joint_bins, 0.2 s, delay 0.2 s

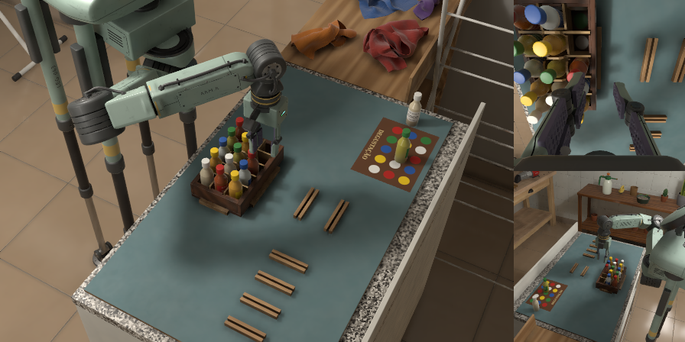R joints 71 111 -62 125 124 -98 -42, 552 -1 164, 0 0 -100, 97 25 0, 36. Torso joints 614. Base. Camera 1284 -794 1273, -46 48 -74, 73 69 0

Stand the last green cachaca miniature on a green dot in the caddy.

98 132 116 110 123 130 137 76 128 128 128 128
